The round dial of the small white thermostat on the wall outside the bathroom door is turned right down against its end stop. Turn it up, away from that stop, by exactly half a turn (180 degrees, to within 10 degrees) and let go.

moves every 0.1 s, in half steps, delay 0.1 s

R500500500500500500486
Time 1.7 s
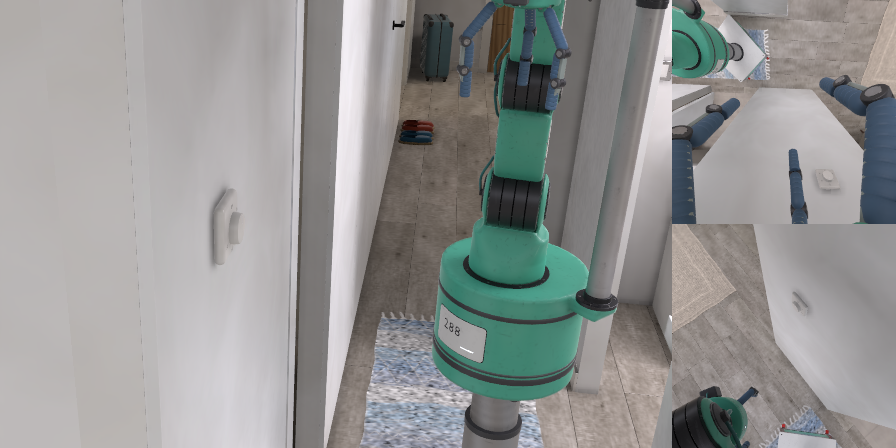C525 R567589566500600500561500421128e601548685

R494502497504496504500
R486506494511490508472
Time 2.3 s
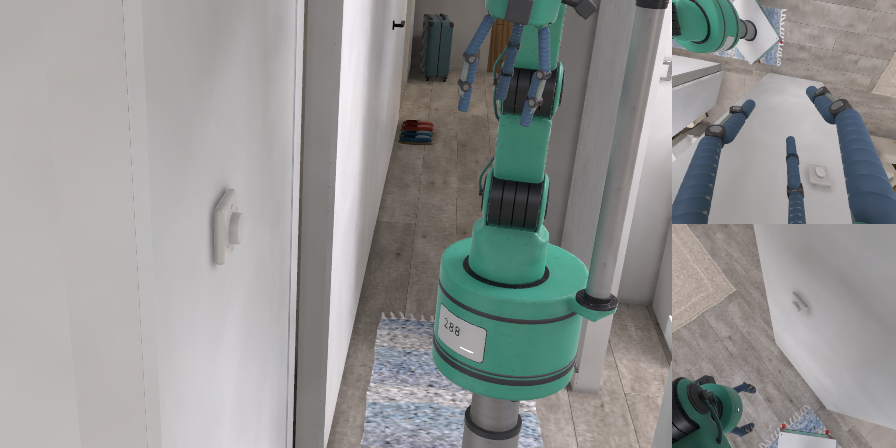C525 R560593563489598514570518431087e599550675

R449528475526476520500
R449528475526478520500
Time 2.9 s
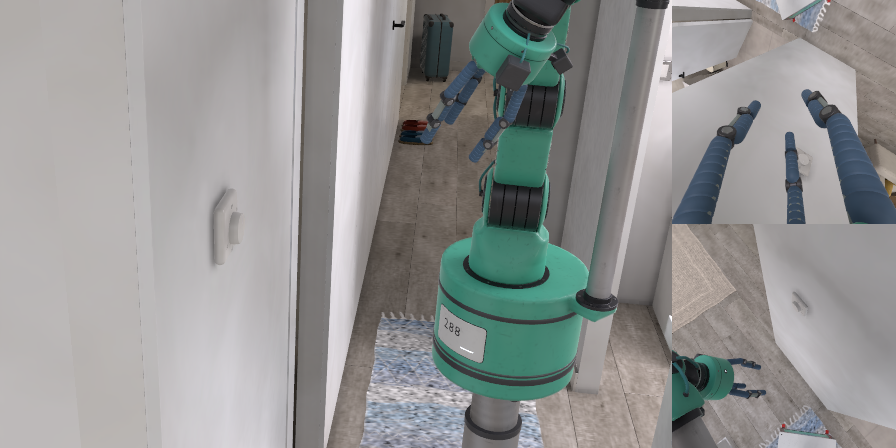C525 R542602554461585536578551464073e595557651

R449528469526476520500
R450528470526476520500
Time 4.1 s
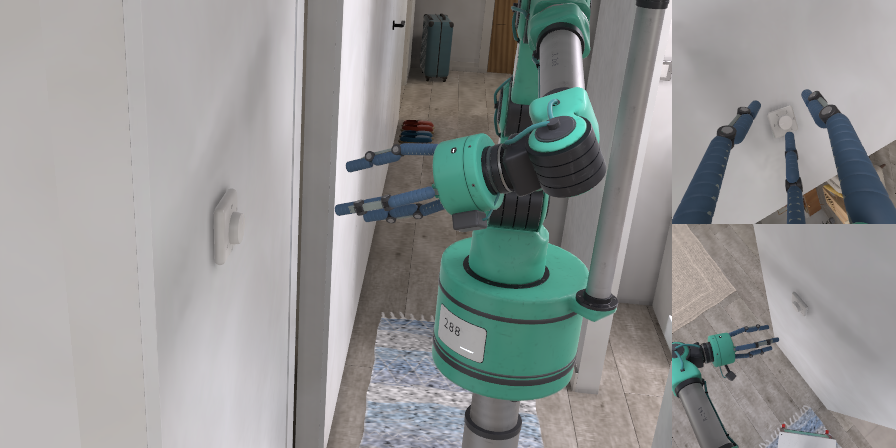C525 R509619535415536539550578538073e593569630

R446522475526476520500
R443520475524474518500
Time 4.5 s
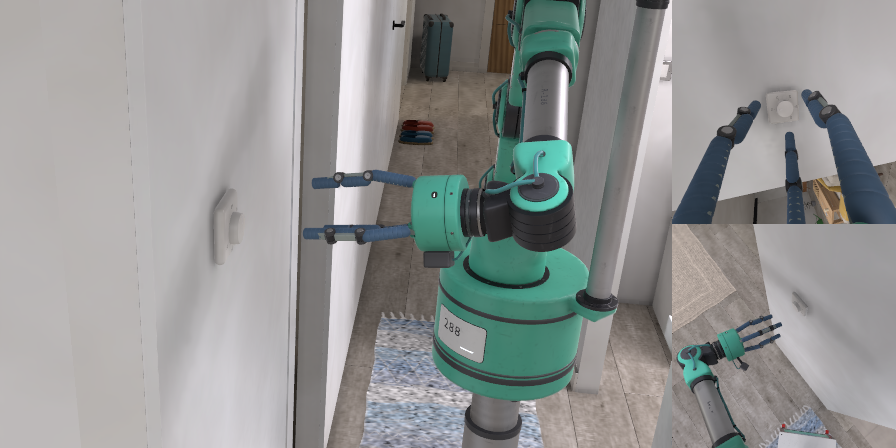C525 R497624529405517528531574560073e591571627

R450510487523476517500
R460506494518480516500
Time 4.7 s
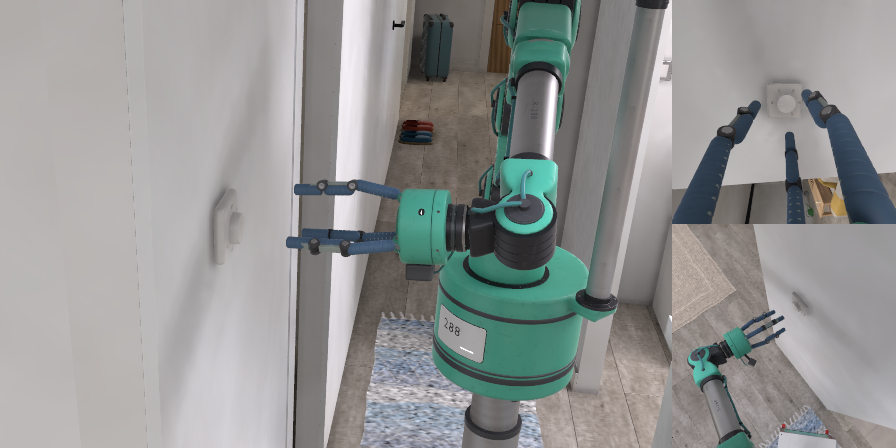C525 R491626527402508520520569569073e589572627

R473502499514486511500
R486500500
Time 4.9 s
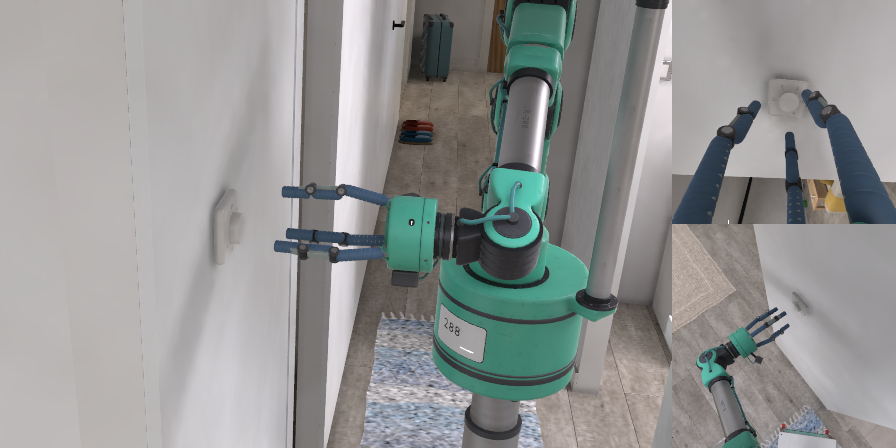C525 R487626526401502515512566575073e588572628

R493498501501498501500
hold
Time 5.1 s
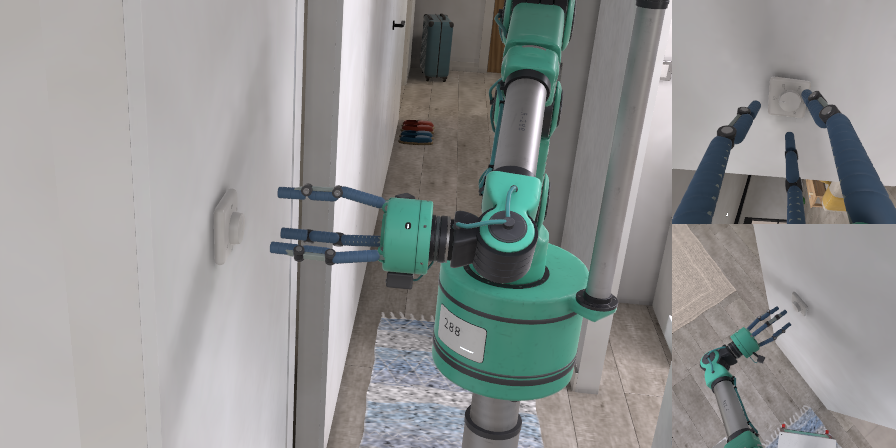C525 R486626526401500513510564576073e587572629

hold
hold
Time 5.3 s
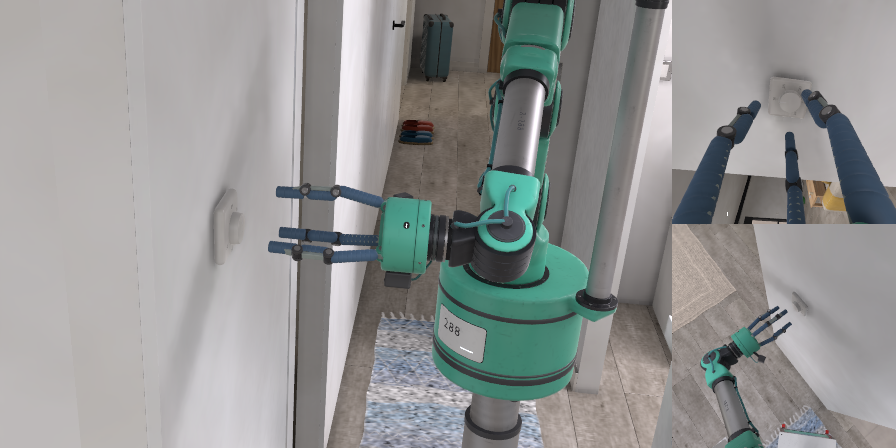C525 R486626526401500513510564576073e587571629

R484506501
R467512504500500500489
R458516506
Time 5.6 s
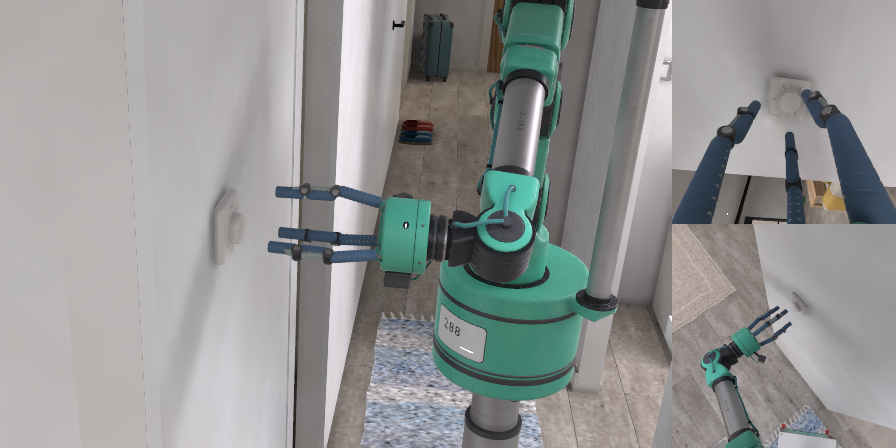C525 R485626526401500513510564576073e587572629

R459512504
R462506504
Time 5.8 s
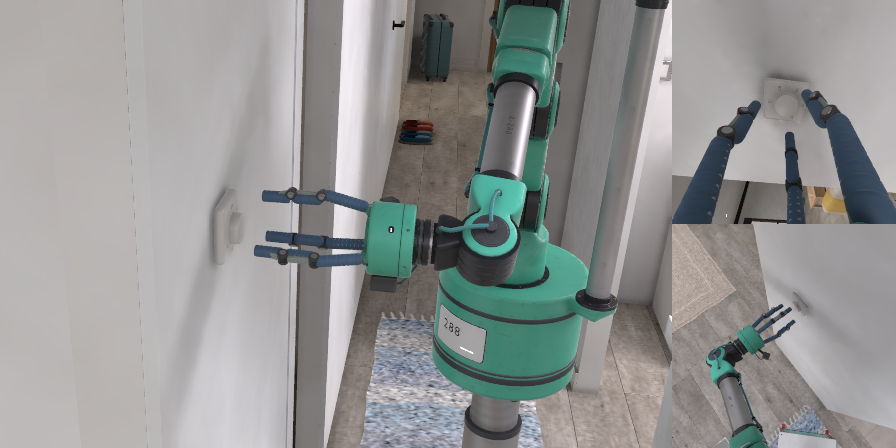C525 R480628527401500513510564576073e584573628

R466502503
R477500503
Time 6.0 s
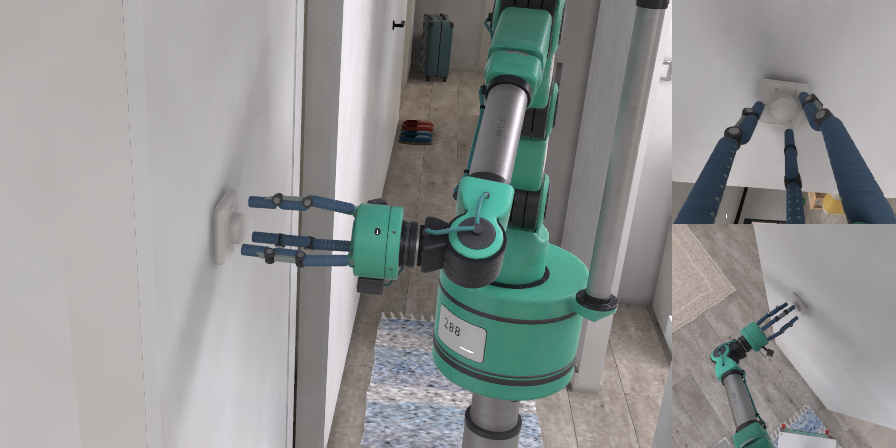C525 R475629527401500513510564576062e582573628

R486500503
hold
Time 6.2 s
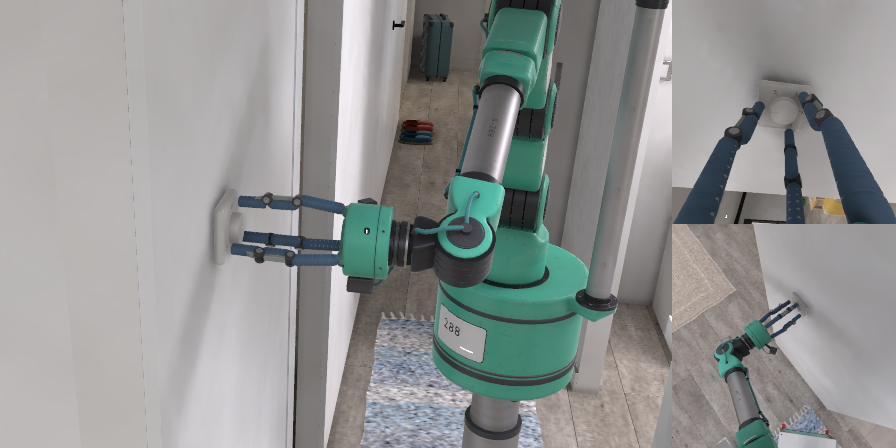C525 R473629528401500513510564576062e581574627

hold
R501498501500498500465
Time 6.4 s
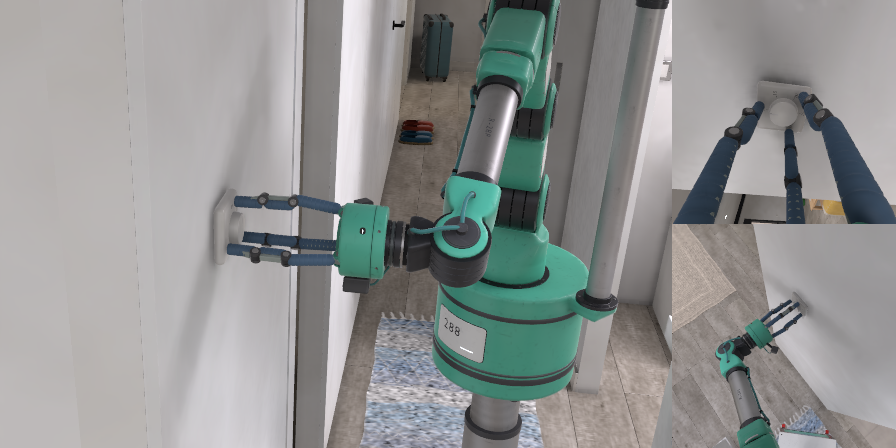C525 R471629528401500513510564576062e581574628

R500500500
R499500501500500500500
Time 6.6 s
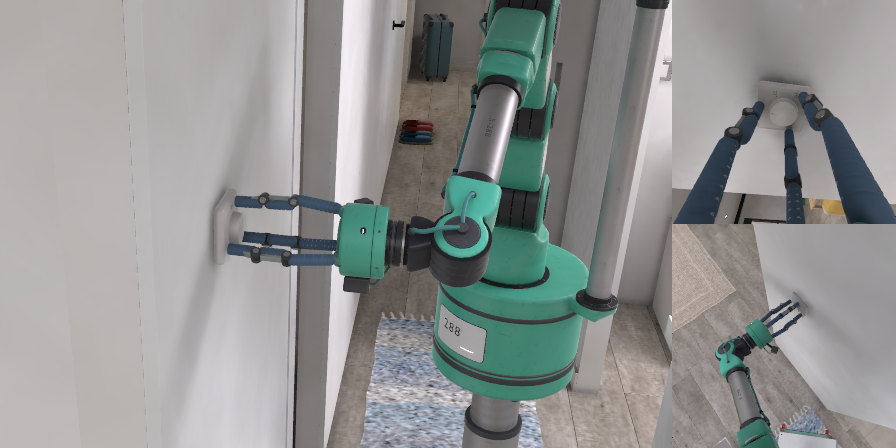C525 R472629528401500512509564576062e581573628

hold
hold
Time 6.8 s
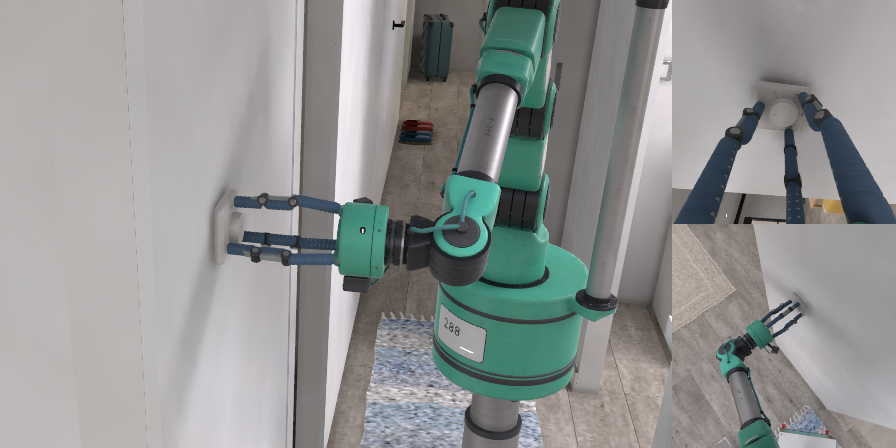C525 R472629528401500512509564576054e581573628

hold
hold
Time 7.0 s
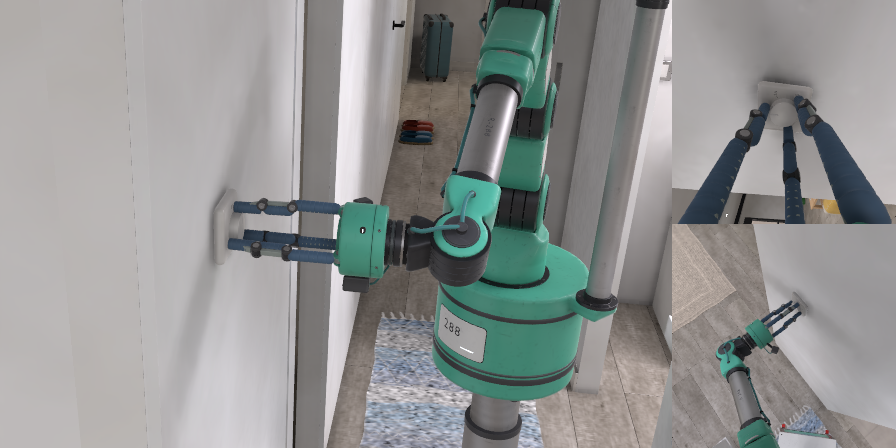C525 R472629528401500512509564576044e581573628

hold
R500500500482500501500
R500500500459500504500
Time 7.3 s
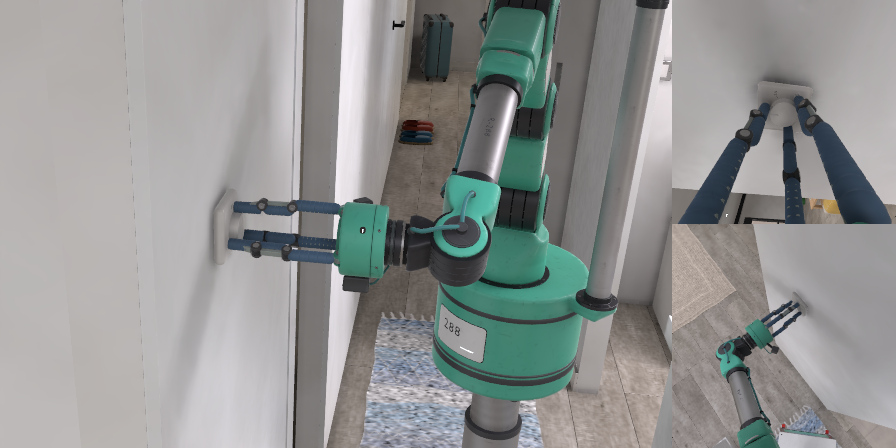C525 R472629528401500512509566575044e581573628

R500500500436500507500
R500500500418500509500
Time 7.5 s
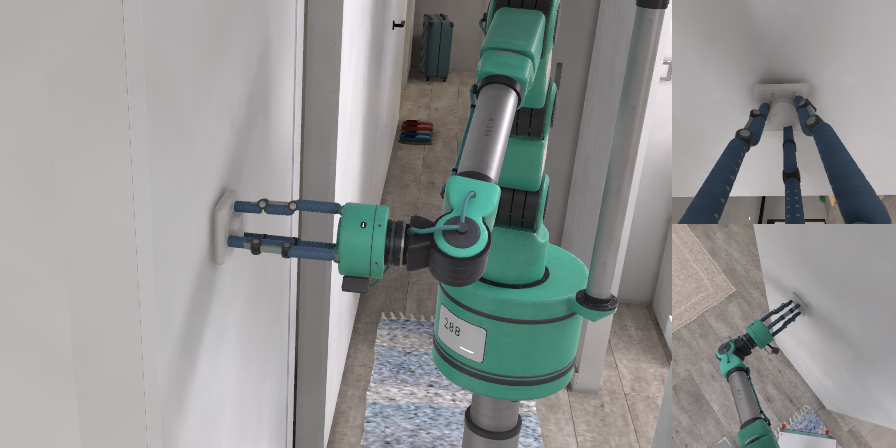C525 R472629528401500512507579560044e581574628

R500500500408500510500
R500500500404500512500
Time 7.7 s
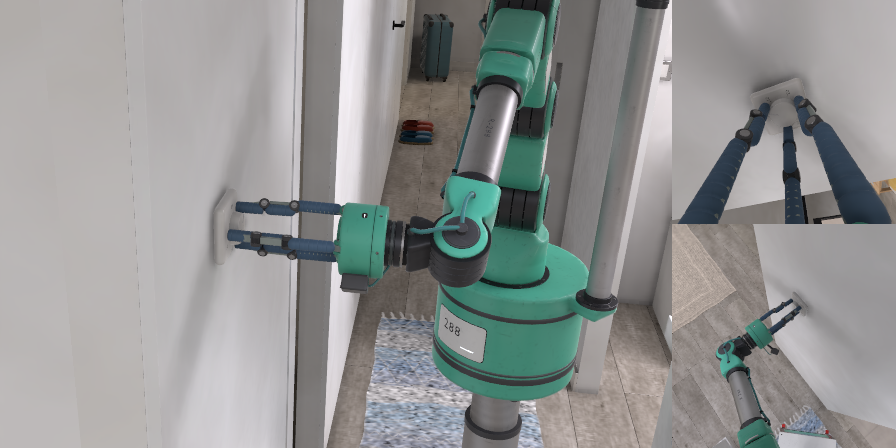C525 R472629528401499513503595531044e581574628

R500500500402500510500
R500500500402498510500
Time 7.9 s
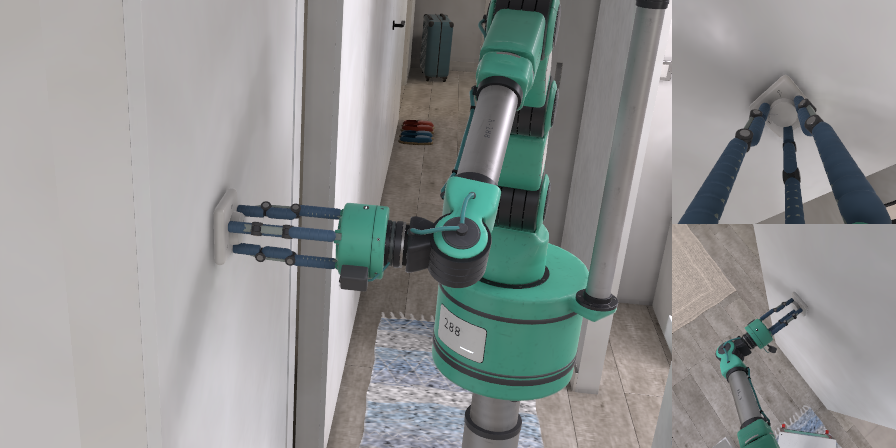C525 R472629528401499513499600494044e581574628

R500500500401498512500
R500500500401498512500
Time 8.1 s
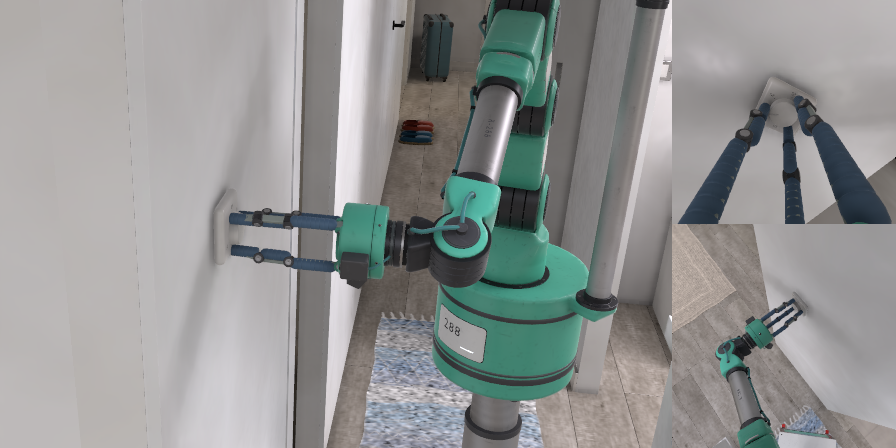C525 R472629528401500513494590457044e581574628

R500502500402498510500
R500500500402498510500
